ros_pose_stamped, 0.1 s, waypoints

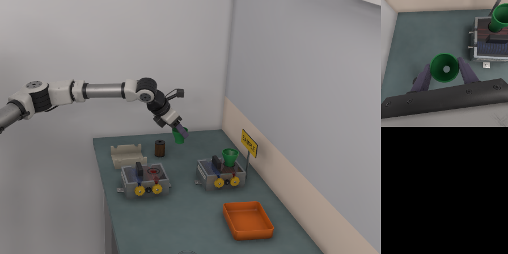R 914 314 141, 57 25 -78, 41 -91 1, 56. Base. Camera 690 -1230 856, 15 90 -41, 99 -14 6
pose: {position: {x: 0.9141, y: 0.3137, z: 0.1412}, orientation: {x: -0.923, y: -0.198, z: -0.322, w: 0.066}}
gripper: {position: 0.0561}
base: {forward: 0.0000, left: 0.0000, turn_left: 0.000}

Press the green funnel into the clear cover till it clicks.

pose: {position: {x: 0.8533, y: 0.2367, z: 0.1541}, orientation: {x: -0.931, y: -0.165, z: -0.322, w: 0.051}}
gripper: {position: 0.0421}
base: {forward: -0.0004, left: 0.0001, turn_left: 0.000}
